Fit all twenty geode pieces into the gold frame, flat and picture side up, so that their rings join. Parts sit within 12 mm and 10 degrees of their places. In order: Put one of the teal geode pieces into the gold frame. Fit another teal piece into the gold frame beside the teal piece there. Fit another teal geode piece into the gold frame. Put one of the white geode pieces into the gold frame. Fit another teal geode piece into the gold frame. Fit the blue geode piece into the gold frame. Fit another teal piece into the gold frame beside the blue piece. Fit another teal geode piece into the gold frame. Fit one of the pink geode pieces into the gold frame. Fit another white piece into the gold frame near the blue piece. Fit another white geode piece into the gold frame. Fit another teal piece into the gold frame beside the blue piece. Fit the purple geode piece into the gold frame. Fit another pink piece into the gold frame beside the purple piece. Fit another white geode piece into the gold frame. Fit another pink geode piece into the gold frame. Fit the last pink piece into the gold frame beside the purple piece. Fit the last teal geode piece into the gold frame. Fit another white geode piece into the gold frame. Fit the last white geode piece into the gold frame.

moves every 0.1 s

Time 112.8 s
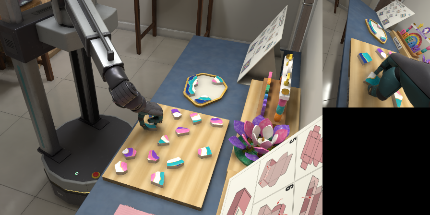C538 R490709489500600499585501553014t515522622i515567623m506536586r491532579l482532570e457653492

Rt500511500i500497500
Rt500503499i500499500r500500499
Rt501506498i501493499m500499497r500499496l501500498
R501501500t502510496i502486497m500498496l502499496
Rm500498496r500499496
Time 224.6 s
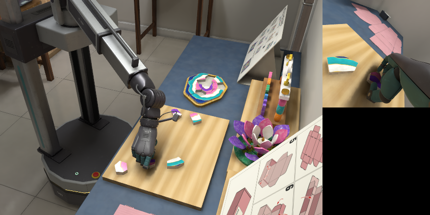C538 R490712439500600499475499403015t517524604i517572605m506536587r491531579l482532570e479656487

Rt500502499i500498499m500499499r500500498
R500501500501501500500t500503499i500496499m500498496r500499496l501500497
Rt500504499i500496499l501499496
Rt501506498i501494498m500498496r500499496l502499496
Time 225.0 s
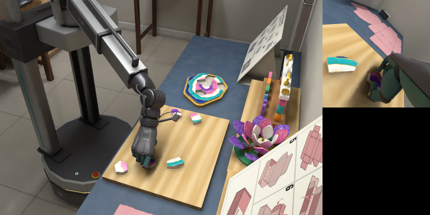C538 R490712440500600500474500403013t517524604i517571605m506535583r491531576l483531567e479656487

Rt501507497i501494498m500498496r500499496l501499496
Ri501493498m500498496r500499496l501500496
Rm500499496r500499496l501500496
Rt500507498m500499496r500499496l501500496
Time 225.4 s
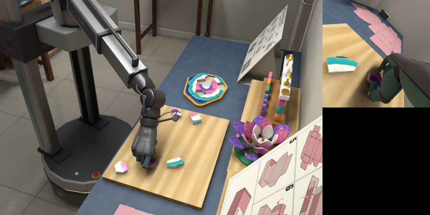C538 R490712440500600500474500403012t518524604i517571605m506533579r491530572l484531562e479656487

Rm501499496r500499496l501500496
Rm501499496r500499496
R500498500m500499496r500499496l500500498
R501494501500499500500m500500497r500500496
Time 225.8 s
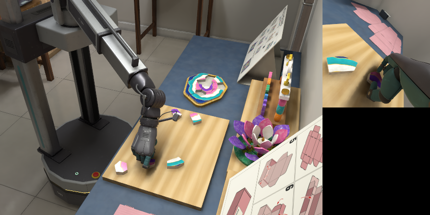C538 R490712440500600500474500403012t517524604i517571605m507532574r492528568l484531558e479656487

R503490505500494500500
R506486511500488500500t500505498i501495498m500501498r500500497
R510486521500479500500t499503499i500497499m500501499r500501498l500500501
R515487531500471500500m500501501r500501499l500500503
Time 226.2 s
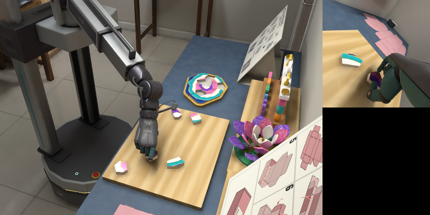C538 R493706446500600500496500400012t517524604i517571605m507532572r492529566l483531557e477651492

R517492537500466500500m500501503r500501500l500500504
R518496539500463499500t500504499i501496499
R518499539500462499500t500505498i501495498m500500501r500500498l501500501
R518500539500462499500i501494498m500500498r500500497l501500499
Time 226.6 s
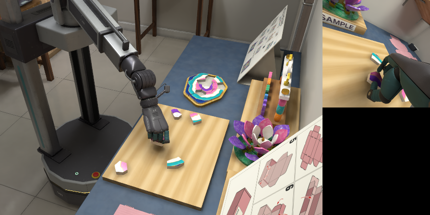C538 R500704463500600499547499412012t517525604i517571605m507533574r492529567l483531559e471649504

R519500539501462500500t501506498m500499497r500500496
R519500539501462500500t501507498i501493497m500500497l501500499
R519500539501461499500m500500498
R519500539501462499500t500507498i501492497m500500498
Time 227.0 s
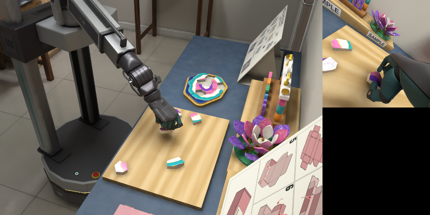C538 R508704479500600499586500449012t517525604i517571605m507533571r492529565l483531557e468648509

R519500539501462499500
R519500540501462499500
R519500540502461499500
R519501539502462500500
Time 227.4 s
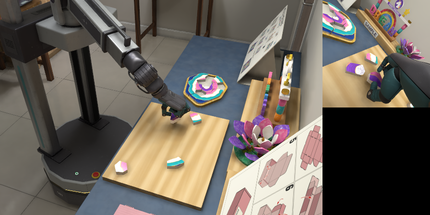C538 R515704496500600499600500502012t517525604i517571605m507533570r492529565l483531557e472648511

R519501539501461500500
R519500540501462500500
R519500540501462500500
R519500539502462500500
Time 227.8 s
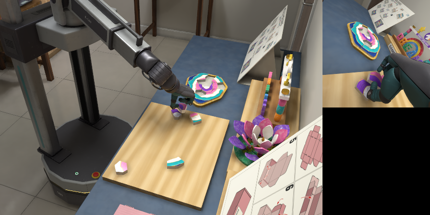C538 R523704513501600498585500553012t517525604i517571605m507533570r492529565l483531557e483649512

R519501539502461500500
R519501539501462501500
R519500540501462501500
R519500540501462500500
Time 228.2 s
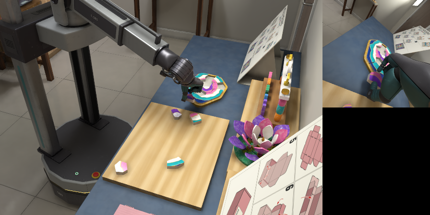C538 R531704529501600499544501590012t517525604i517571605m507533570r492529565l483531557e500649517

R519500540501461500500
R519500539501462501500
R520500539501462501500
R519500539501462501500
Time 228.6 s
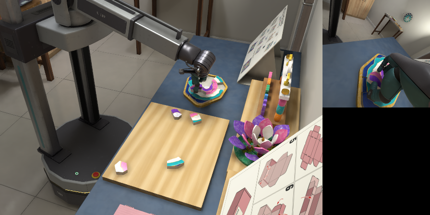C538 R539705546501600499491501600012t517525604i517571605m507533570r492529565l483531557e521649529

R519501539501462501500
R518502539500463500500
R518504538500463500500
R517506536500465500500
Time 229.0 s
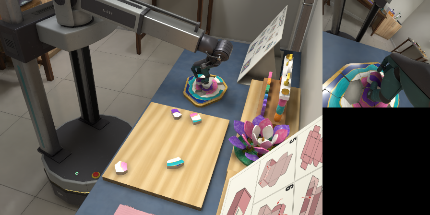C538 R546706563501600499440501580012t517525604i517571605m507533570r492529565l483531557e540650548

R514509530501472501500
R510510522501479501500
R506508511500488500500
R503505504500495500500
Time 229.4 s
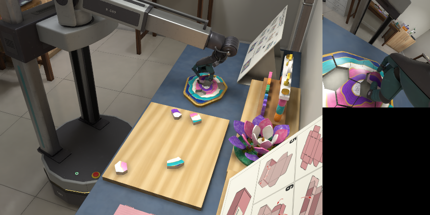C538 R550709571500600499421501562012t517525604i517571605m507533570r492529565l483531557e550654562

Rt499506498i501493497
R500501500t499504499i501495499m500500501
Rt500503499i501496499m500500503r499500500l500500502
Rm500500504r499500501l500500504
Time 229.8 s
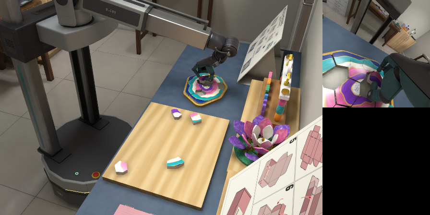C538 R550710571500600500421500562012t516525604i517571605m507533572r492529565l483530558e551655562

Rm500500504r499500502
Rm500501503l501501504
R499499498
R499499497
hold
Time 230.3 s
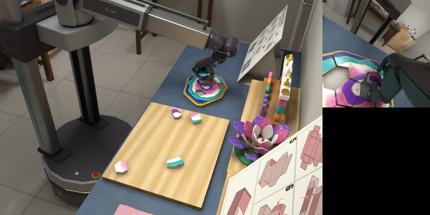C538 R550710571500600500421500562013t517524604i518571605m507533575r492529568l483531561e550655562

hold
hold
R500501500498501503500
R500503500496502506500
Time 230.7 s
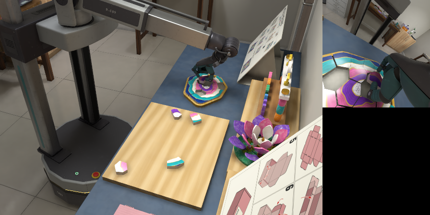C538 R550710571497600498422499562013t517524604i518571605m507533575r492529568l483531561e551655562

R500505499
R500506499
R498505499
R497505500
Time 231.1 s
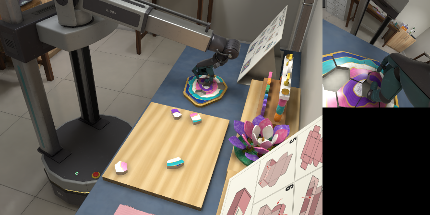C538 R549712571495600496422498563013t517524604i518571605m507533575r492529568l483531561e553657563

R497504500
R497503500t500502499i500497498m500500501r500500499
Rt500501500i500499500r500500499l500500501
R499501499t500499500i500501500m500500499r500500499l500500499
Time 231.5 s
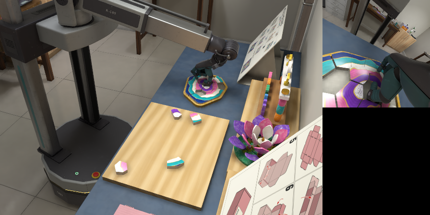C538 R548714571495600496422498563013t517524604i517571605m507533576r492529569l482531561e551659563

Rm500500499r500500499l501500500
Ri500502500r499500500l501500500
Rt500496501i500504500m500501505r500501503l500500502
Ri499505500m499502508r500500505l499501505
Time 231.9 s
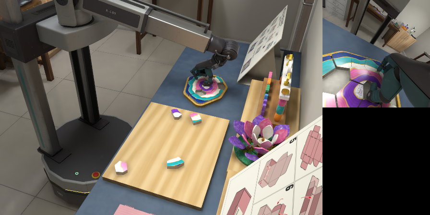C538 R548714571495600496422498563017t517522605i517574605m507534578r491530570l482531561e551659563

Rm499502509r500500505l500501508
Rm499502507r500500505
Rm500501504r500501503l500501503
Rr500501502l500501502
R500499498t500498501i500501500r500501502l500501502
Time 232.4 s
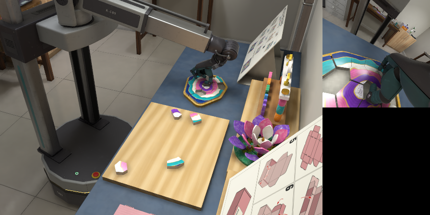C538 R548714571495600496422498563021t517520605i517577605m506536586r492530576l482532568e551659563

R497497494500502500500l500500503
R493494488500506500500l500500502
R485489475500512500500
R477486462499517499500
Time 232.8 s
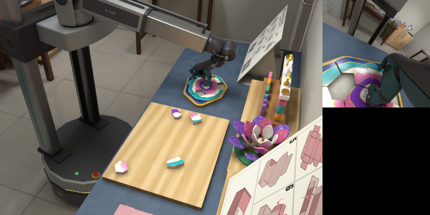C538 R546711566494600496428499570024t517518606i517578605m506536586r492531578l482532570e547657557

R470487451499522499500
R466489445499525499500
R465493442499526498500
R465496443499526498500
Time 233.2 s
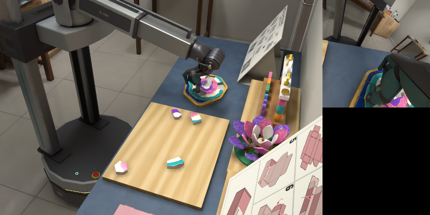C538 R534707547495600497452500588024t517518606i517578605m506536586r492531578l482532570e528652533

R465499442499526499500
R465500443499526499500
R465500442499527499500
R465500443499526499500
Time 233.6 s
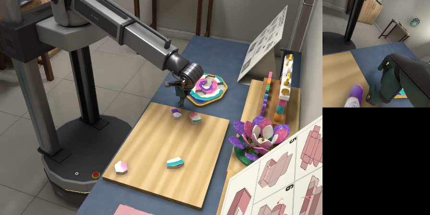C538 R519707523497600498489502599024t517518606i517578605m506536586r492531578l482532570e506651509

R465500443499526499500
R465500443499526499500
R465500443499526499500
R465501443499526499500
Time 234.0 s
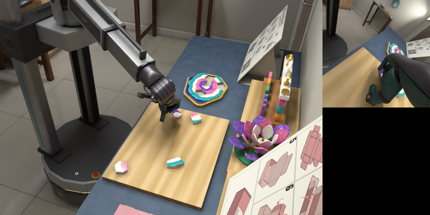C538 R503706496498600499532502595024t517518606i517578605m506536586r492531578l482532570e484651488

R466501443499526500500
R465500443499526500500
R466500443499526499500
R466500443499526499500
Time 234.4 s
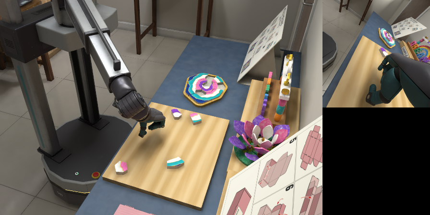C538 R488707473499600499565501576024t517518606i517578605m506536586r492531578l482532570e463651471

R466500442499527500500
R466500443499526500500
R467501445499526500500
R469502448500524500500
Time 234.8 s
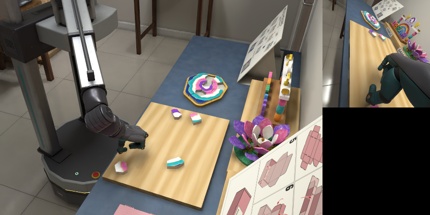C538 R473706449499600500589501546024t517518606i517578605m506536586r492531578l482532570e444652456

R475503457500520500500
R482504468499514500500
R491505483499508500500
R497505493
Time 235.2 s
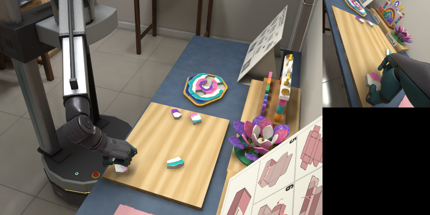C538 R465708435500600500597500525024t517518606i517578605m506536586r492531578l482532570e434653448

hold
R501501500
hold
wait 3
R502500501
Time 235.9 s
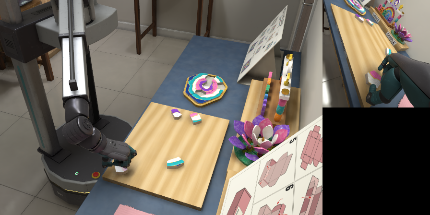C538 R465709435500600500597500525024t517518606i517578605m506536586r492531578l482532570e433654448

hold
hold
hold
R501504500
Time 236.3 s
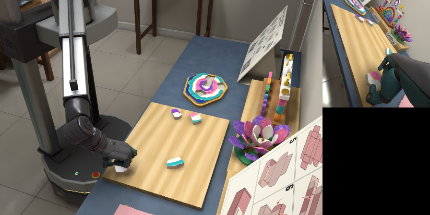C538 R465709435500600500597500525024t517518606i517578605m506536586r492531578l482532570e434654448

R501507500
R501507500
R501505500
hold
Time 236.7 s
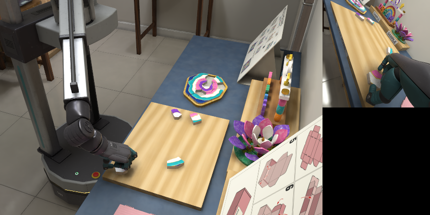C538 R465712435500600500597500525024t517518606i517578605m506536586r492531578l482532570e434656448

Rt500502499i500498500
R500501500t500505498i500495500
Rt501508498i501491500
Rt500504499i500495500
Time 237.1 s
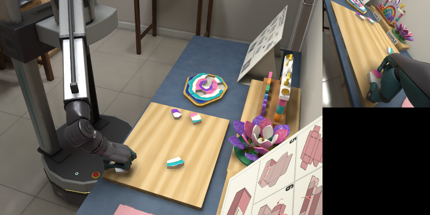C538 R465712435500600500597500525016t517523605i517572605m506536586r492531578l482532570e434657448

Rt501503499i501495500
R501501500t500499499i500498499
Rt500502499i501496498m500500499r500500498l501500499
Rt500505498i501494497m500498496r500499496l502499496
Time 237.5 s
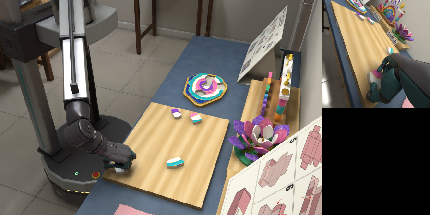C538 R465712435500600500597500525016t517523604i517571605m506536586r492531577l482532570e434657448

Rt500507499i501493498
Rt500507498m500498496r500499496l502499496
Rm500498496r500499496l501499496
Ri501492497m500499496r500499496l501499496
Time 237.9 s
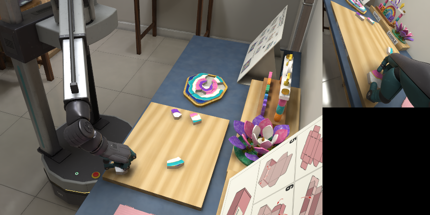C538 R465712435500600500597500525014t517523605i517571605m506533580r492530573l483531564e434656448

Rm500499496r500499496l501499496
R501500500m500499496r500499496l501500496
R501497500m500499496r500499496
R502494501m501499496r500499496
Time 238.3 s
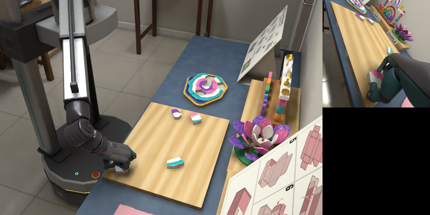C538 R465711435500600500597500525013t517523605i517571605m506532575r492529569l484530559e434656448

R505489506m501499496r500499496l500500498
R511486514500498500500
R519486526500497500500m500500497r500500497l500501499
R526488535500496500500
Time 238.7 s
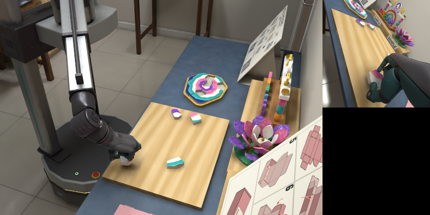C538 R471706443500600500596500528013t517523605i517571605m507531571r492528566l483531557e437652453

R530492542500495500500
R533496545500494500500m500501499r500501498
R534499547500494500500
R533500546501494500500
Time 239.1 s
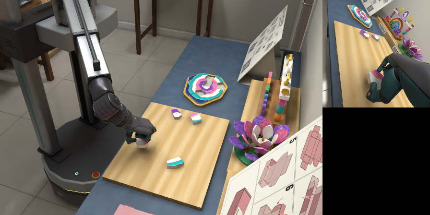C538 R484704462500600499593501536013t517523605i517571605m507532570r492529565l483531557e449649469

R533500546501494500500
R533500546501495500500
R533500546500495499500
R533499545500494499500
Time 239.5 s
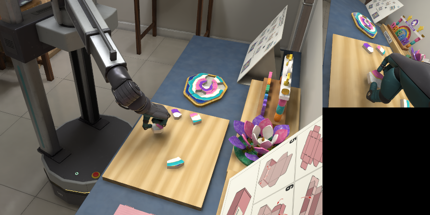C538 R497704481500600499590501543014t517523605i517571605m507532570r492529565l483531557e461649485

R533499546501494500500
R533500546501494500500
R533500546501495499500
R533500546501495499500
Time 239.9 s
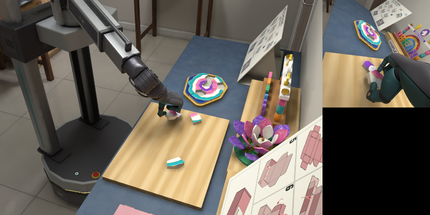C538 R511704501500600500587500550014t517523605i517571605m507532570r492529565l483531557e473648501

R533500546501494500500
R533500545500494500500
R533500545500495499500
R533500546501495499500
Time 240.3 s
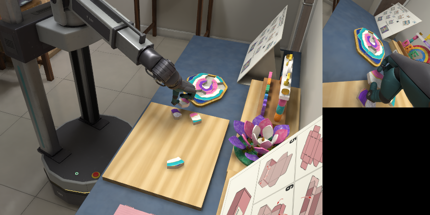C538 R525704520500600499582501557014t517523605i517571605m507532570r492529565l483531557e485648516

R533501546501494500500
R533502545501494500500
R532504544501494499500
R530507541501495499500
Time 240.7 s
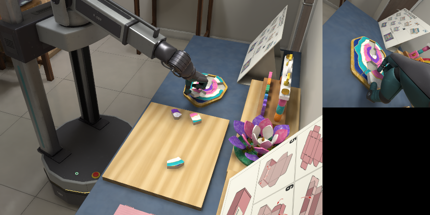C538 R538705539500600500577500564014t517523605i517571605m507532570r492529565l483531557e498649530

R524509534500496499500
R518510525500497499500
R511508513
R505506505
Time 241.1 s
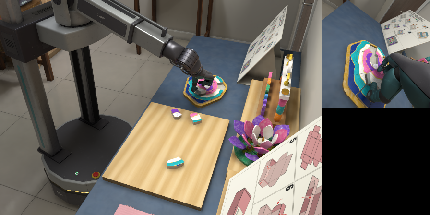C538 R545709549500600500575500567014t517523605i517571605m507532570r492529565l483531557e506652539

R501503500
hold
hold
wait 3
R499500499
